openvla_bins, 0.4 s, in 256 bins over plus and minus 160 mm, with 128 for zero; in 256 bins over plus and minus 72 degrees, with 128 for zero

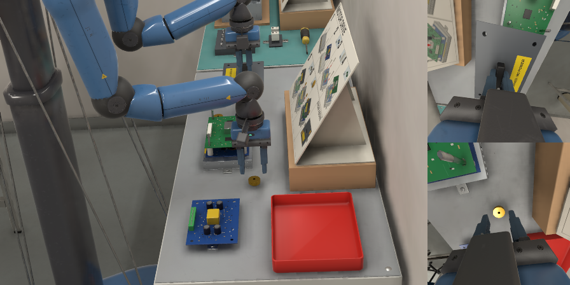R 99 62 1791, 9 87 49, 99 -4 -9, 44. L 90 -211 2050, 9 87 48, -99 5 10, 15. Base. Camera 987, -9 -87 -49

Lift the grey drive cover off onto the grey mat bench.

128 128 128 128 128 128 119 150 107 195 128 128 128 0 128 128 128
